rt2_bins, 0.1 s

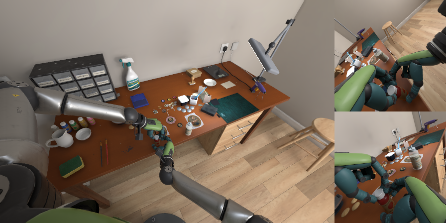R 452 242 40, 30 83 -46, 94 -34 0, 49, tips 16 15 124, 24 80 125, 6 78 125, -10 42 59, -22 41 52. L 457 254 78, -1 1 -100, -70 72 1, 18, tips 13 -31 124, 24 -63 125, 6 -64 125, -10 -43 57, -22 -41 51. Camera 123 34 701, 62 29 -73, 42 -91 0

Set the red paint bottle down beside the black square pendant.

0 123 116 139 128 128 128 116 128 128 128 127 127 128 128 128 128 127 129 130 128 129 129 130 130 131 128 128 128 250 129 127 128 128 129 128 128 128 128 128 128 127 128 128 128
